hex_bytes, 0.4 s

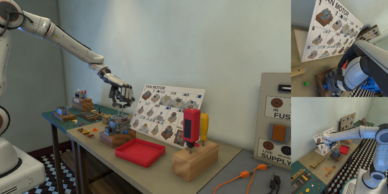R -124 215 889, 3 98 -21, 99 -6 -12, 0, tips 24 55 155, 26 78 157, 10 62 98, -14 58 87, -30 57 78. Base. Camera 366, 0 17 99, 100 1 0

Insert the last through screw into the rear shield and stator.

7967C684486A8217ECFFF800800800800800800800800800800800800800800800800800800
